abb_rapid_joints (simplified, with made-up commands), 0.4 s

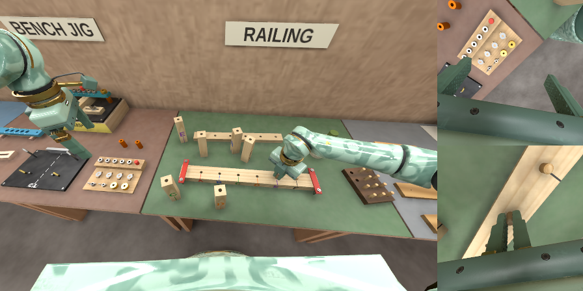R joints 64 52 -87 109 -142 92 83, 400 -243 873, 0 0 -100, -78 -63 0, 10. L joints 78 69 -61 114 140 -133 26, 405 353 1105, -1 0 -100, -92 -40 1, 110. Torso joints 386. Base. Head -1 52. Camera 124 -1 1417, 62 -1 -78, -2 -100 0
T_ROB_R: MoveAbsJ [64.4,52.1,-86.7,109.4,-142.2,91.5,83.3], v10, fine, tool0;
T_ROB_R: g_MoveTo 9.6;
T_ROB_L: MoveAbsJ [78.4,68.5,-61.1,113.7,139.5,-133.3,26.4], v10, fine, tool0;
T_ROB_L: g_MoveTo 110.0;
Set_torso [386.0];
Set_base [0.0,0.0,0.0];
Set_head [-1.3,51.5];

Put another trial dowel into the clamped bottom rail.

T_ROB_R: MoveAbsJ [62.6,51.3,-87.0,107.3,-142.7,89.6,83.3], v30, fine, tool0;
T_ROB_R: g_MoveTo 0.0;
T_ROB_L: MoveAbsJ [78.6,68.2,-61.3,113.4,139.7,-133.6,26.6], v10, fine, tool0;
